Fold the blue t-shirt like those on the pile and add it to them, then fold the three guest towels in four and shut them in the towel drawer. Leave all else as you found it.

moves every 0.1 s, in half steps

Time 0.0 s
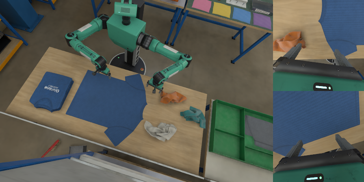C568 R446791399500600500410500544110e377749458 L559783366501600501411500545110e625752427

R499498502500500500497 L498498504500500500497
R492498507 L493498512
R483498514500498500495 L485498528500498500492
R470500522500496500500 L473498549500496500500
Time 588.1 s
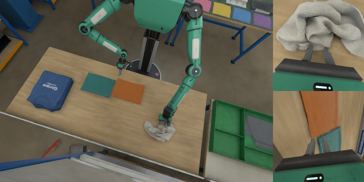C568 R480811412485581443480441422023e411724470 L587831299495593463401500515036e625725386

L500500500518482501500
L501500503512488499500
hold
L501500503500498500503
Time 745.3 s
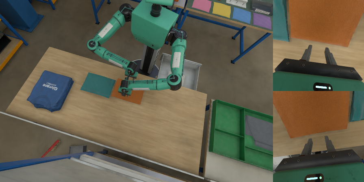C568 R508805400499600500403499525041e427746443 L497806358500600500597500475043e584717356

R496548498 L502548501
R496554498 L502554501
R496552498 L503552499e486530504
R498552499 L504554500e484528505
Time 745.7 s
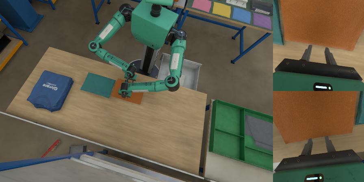C568 R507817399500600501403499525041e428752444 L498819358500600500597500475043e583724356

R498550499498502499500 L504550500
R497542501 L504540502
R497528501 L502526501
R499512502 L501512503
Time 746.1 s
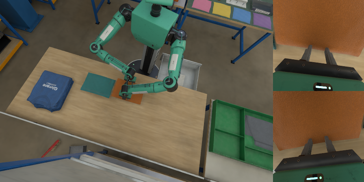C568 R507827398500600500403500525041e429757446 L498828357500600500597500475043e581729357

L499502502
hold
hold
hold
R501502503 L502500501
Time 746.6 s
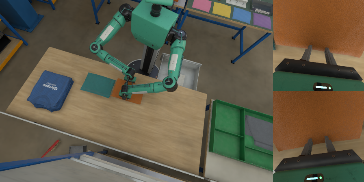C568 R506827398500600500403500525041e429757446 L498828357500600500597500475043e581729357

R501504503 L502504501
R502504501 L501504503
R502504501 L501504503
R499504502 L501504503500500500497
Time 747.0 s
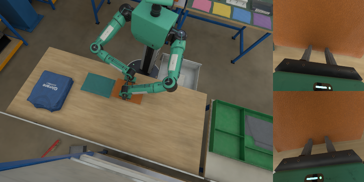C568 R507828398500600500403500525041e430757446 L498830357500600500597500475042e581730357

R499504502 L501506503500500500496
R501504503 L499506502
R501504503 L500506500500500500503
L502504501
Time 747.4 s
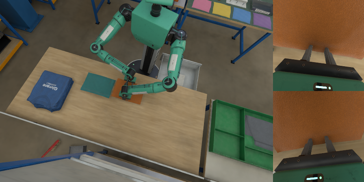C568 R507829398500600500403500525041e430758446 L498831357500600500597500475041e581731357

L502504501
hold
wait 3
R499504502500500500495 L502504501498500499494
hold
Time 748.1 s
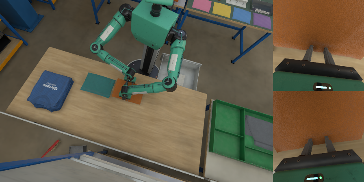C568 R507829398500600500403500525041e430758446 L498831357500600500597500475035e580731357

hold
hold
R501504503
hold
R501504503500500500494 L501504503500500500495
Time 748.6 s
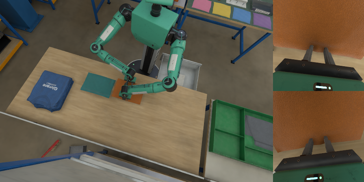C568 R507829398500600500403500526036e430758446 L498831357500600500597500475035e580731357

hold
hold
hold
R499506502500500500495 L502506501500500500495
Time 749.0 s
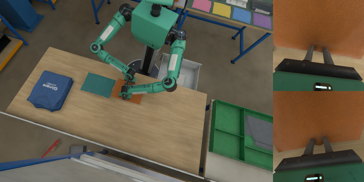C568 R507829398500600499403500525026e430758446 L498831357500600500597500475026e580731357

hold
R501504503 L501504503
hold
R499504502502500501494 L502504501500502500494
hold
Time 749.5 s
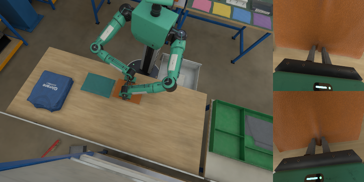C568 R507829398500600500403500525021e430758446 L498831357500600500597500475021e580731357

R501506503
hold
R501504503501500498494 L501504503500500500494
hold
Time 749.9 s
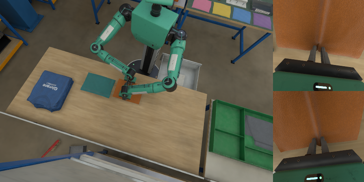C568 R507829398500600500403500526016e430758446 L498831357500600500597500475015e580731357

hold
hold
R499506502500500500494 L502504501500500500495
hold
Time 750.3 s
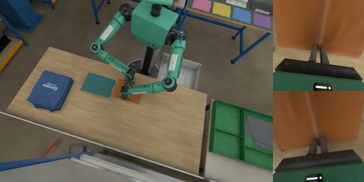C568 R507829398500600500403500526013e430758446 L498831357500600500597500475012e580731357

R501504503
hold
R501506503500498500494 L501506503500500500494
R501506503500498500494 L501504503500500500494
R498504504500500500495
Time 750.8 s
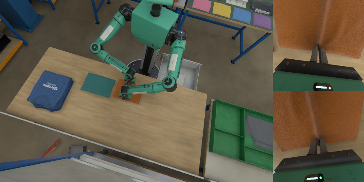C568 R507829398500600500403500525010e430758447 L498831358500600500597500474007e580731357

R498504504502500501495
R501506503502500501495
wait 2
R500504504
hold
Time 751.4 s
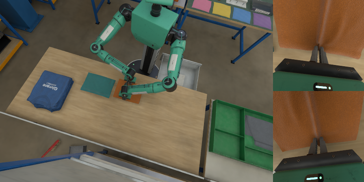C568 R507828398500600500403500525009e430758446 L498831357500600500597500474007e580731357

hold
hold
hold
L502504501
hold
hold
R501506503
hold
hold
hold
L502506501
R500504504
hold
hold
L502504501
R501506503
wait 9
R500504504
hold
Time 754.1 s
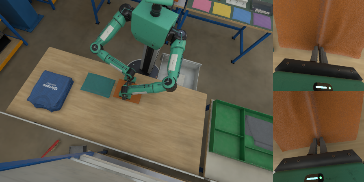C568 R507828398500600500403500525009e430758446 L498831357500600501597500474006e580731357

hold
R500506504
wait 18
R501496503 L502496501
R501486503 L501484503
R500472504 L501470503
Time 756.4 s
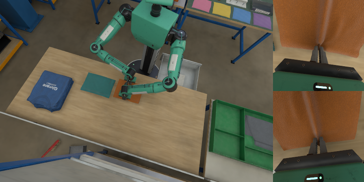C568 R507827398500600500403500525009e430757446 L498829357500600501597500474006e581730357

R498458504 L501458503498498499490
R501450503 L503450504
R502448501 L503446504500500500500
R502448501 L501446503e506470497
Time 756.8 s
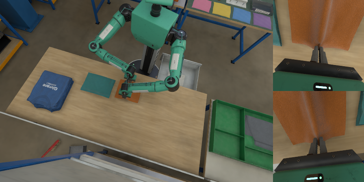C568 R506816398500600500403500525009e428753445 L498818358500600500597500475005e583725356

R502446501 L499446502e504468497
R501448503 L501448503e501472498
R501448503 L501448503
R501446503 L501446503
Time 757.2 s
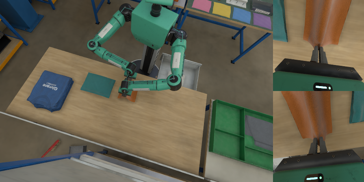C568 R506806398500600500403500525009e427748444 L498808357500600500597500475005e585718355

R501448503 L502448505
R498450508500496500500e491470495 L500448509500496500500
R494452515500494500500 L499452515500494500500
R490458527500492500500 L496458528500492500500
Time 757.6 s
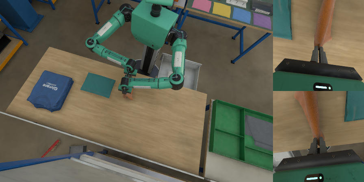C568 R506794400500600500403500522009e425741443 L498796360500600500598500478005e587712355

R485464535500492500500 L494462536500492500500e489474503
R484470542500492500500 L493470542500492500500e489478503
R482476545500492500500 L491474543500492500500
R481480547501494498500 L491480545500494500500
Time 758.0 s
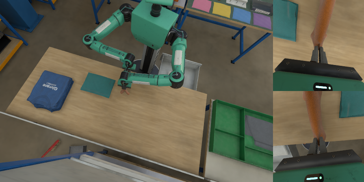C568 R502788408500600499402500517009e420738447 L496791367500600500599500483004e585708356

R481482547501494498500 L491482545500494500500
R481484547500494500500 L491482545500494500500
R481486547502494501500 L493484546500494500500
R482488545502494501500 L494488545500494500500
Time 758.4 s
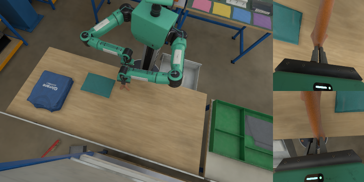C568 R498785418500600500401500514008e414737454 L494787377500600500599500487004e582705357

R484490542500494500500 L493490542
R489492533 L494492533501496498500
R491496525502496501500 L497496523
R497498514 L500498513502498501500
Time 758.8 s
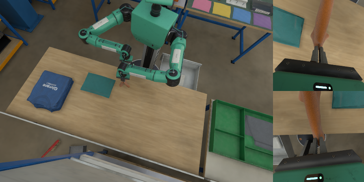C568 R495784425500600500401500511008e410736459 L493786384501600500599499489004e578705358

R500498504500498500500
hold
hold
hold
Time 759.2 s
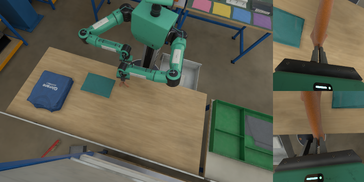C568 R495784426500600500401500510008e410736459 L493786384500600501599500490004e579705357

L502498501498498499500
hold
hold
hold
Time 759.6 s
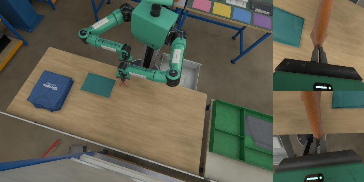C568 R495784426500600500401500510008e410736459 L493786384501600500600499490004e578705358

hold
B500500503
B500500510
R504498502 B500500518
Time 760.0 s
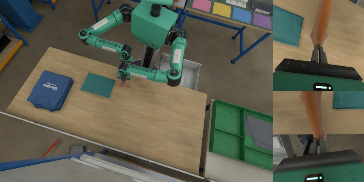C568 R496784424500600500400500508008e410736457 L495786383501600500600499492004e580705358

B500500525
B500500532
B500500539
B500500546
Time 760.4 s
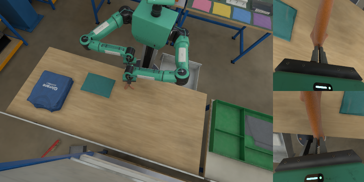C568 R504784419500600500400500498008e415736444 L507786377501600500600499503004e593705361

B500500552
B500499557
B500499562
B500500567
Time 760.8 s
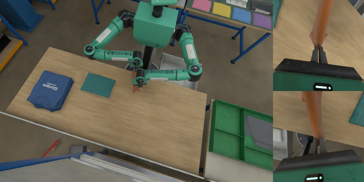C568 R517784412500600500402500483008e426736421 L527786372500600500598500518004e616705370

B500500572
B500500575
B500500578
B500500580
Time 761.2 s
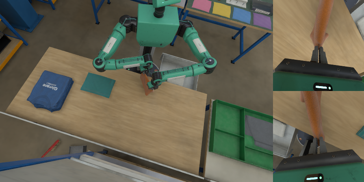C568 R541784405500600500409500458008e448736394 L560786369500600500590500543004e644705387

B500500582
B500500583
B500499583
B500499582
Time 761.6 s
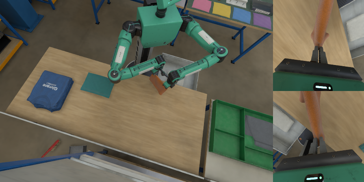C568 R565784405500600500423500437008e477736370 L593786374500600500577500564004e669705413

B500500582
B500500581
B500500578
B500500576
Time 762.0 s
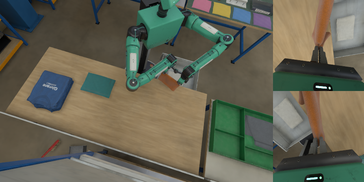C568 R587784410500600500440500420008e511736355 L622786387500600500559500581003e687705444

B500500571
B500499567
B500500562
B500500558
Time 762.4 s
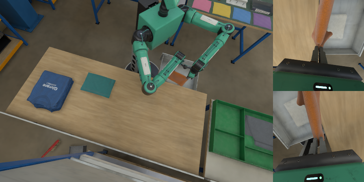C568 R603784418500600500456500410008e542736350 L641786401500600500544500590003e695705472

B500500552
B500500546
B500500539
B500499532
